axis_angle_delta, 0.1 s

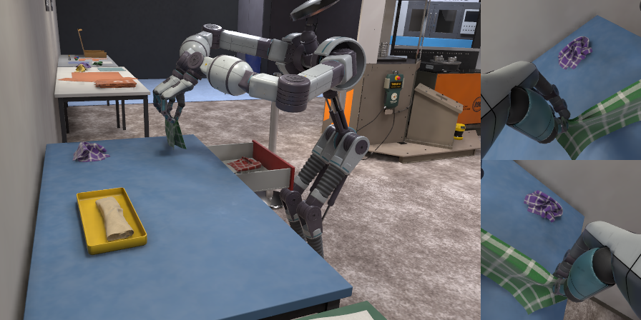R 795 -119 1003, -3 -6 -100, 100 -2 -2, 0, tips 20 47 154, 29 64 155, 6 61 154. L 801 91 1019, -4 1 -100, -100 0 4, 0, tips 22 -51 152, 32 -66 154, 5 -65 153. Base. Camera 1183 1774 1433, -36 -87 -33, -93 37 4

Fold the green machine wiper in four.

right position: 0.0 -0.2 1.4; rotation: -0.94 0.02 0.33 3.0; thumb: 0.5 3.5 -1.5; index: 0.0 -2.5 -1.1; middle: 0.1 -0.8 -0.5
left position: 0.0 0.0 0.0; thumb: 0.3 -2.5 -1.1; index: -0.3 1.7 -0.8; middle: 0.1 0.7 -0.4
base: 0.0 0.0 0.0
